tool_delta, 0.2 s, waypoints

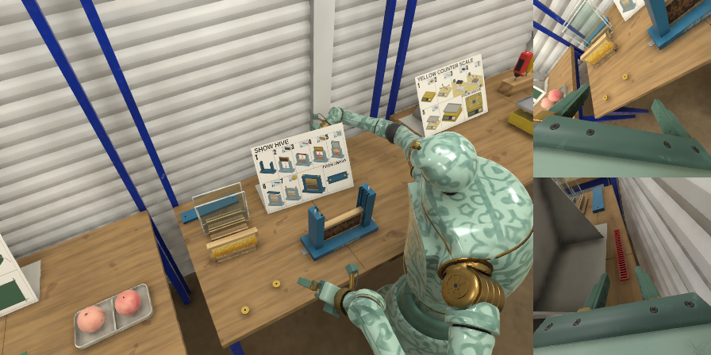R 96 1046 1265, -74 59 -31, -39 -1 92, 46. L 61 928 466, -49 64 59, 73 67 -11, 110. Base. Camera 1139, -7 70 71, 100 9 0

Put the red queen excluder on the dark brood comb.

R480496542 L500500500500500500500 B500500500
